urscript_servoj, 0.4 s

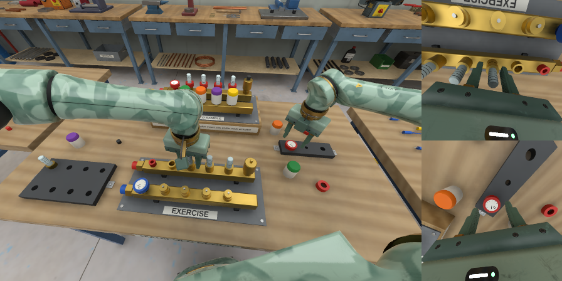R joints 81 73 -86 105 -127 97 63, 430 -404 940, 0 0 -100, -87 -50 0, 58. L joints 104 7 -109 98 119 -86 88, 408 -21 963, 2 1 -100, 45 89 2, 39. Torso joints 349. Base. Head -14 50. Camera 137 -19 1381, 62 -15 -77, -24 -97 0
servoj([1.4061, 1.2766, -1.4954, 1.8343, -2.2092, 1.6875, 1.0988]) # right
rq_move(122) # right
servoj([1.8135, 0.1145, -1.8953, 1.7112, 2.0787, -1.4987, 1.5309]) # left
rq_move(165) # left
set_torso([0.349])
set_base([0.000, 0.000, 0.0000])
set_head([-0.2406, 0.8714])

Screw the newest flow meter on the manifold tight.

servoj([1.4058, 1.2765, -1.4953, 1.8333, -2.2086, 1.6870, 1.0981]) # right
servoj([1.9000, 0.0804, -1.9901, 1.7045, 2.1262, -1.3811, 2.1093]) # left
rq_move(214) # left
set_base([0.000, 0.000, 0.0001])
